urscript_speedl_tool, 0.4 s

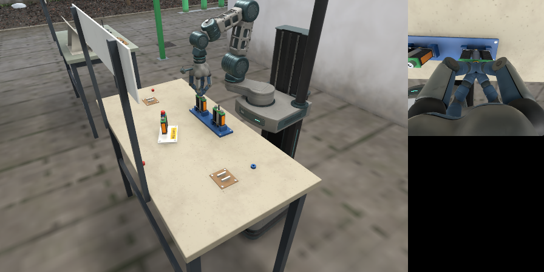R -32 594 1235, 0 100 0, 21 0 98, 3, tips 0 -11 156, 11 0 156, 0 12 156, -11 0 156. Base. Camera 732, -1 58 81, 100 2 0

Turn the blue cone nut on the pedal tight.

speedl(in_tool([0.000, 0.000, 0.000, 0.00, 0.00, 0.00]), a=5)
rq_move(209)
set_thumb([0.000, -0.067, 0.025])
set_index([0.087, 0.000, 0.039])
set_middle([0.000, 0.084, 0.038])
set_ring([-0.086, 0.000, 0.039])
set_base([0.000, 0.000, 0.000])
